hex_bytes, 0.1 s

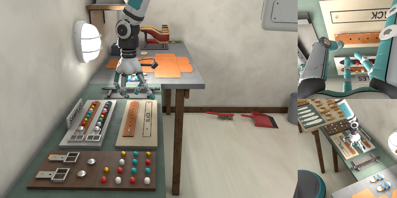R -78 378 934, 0 100 0, -85 0 -52, 38, tips 0 -27 146, 112 -36 130, 16 22 147, -16 22 147, -111 -36 130. Base. Camera 437, 0 40 92, 100 1 0

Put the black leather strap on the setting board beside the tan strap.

7867B17FF802806721C1B800800800800800800800800800800800800800800800800800800
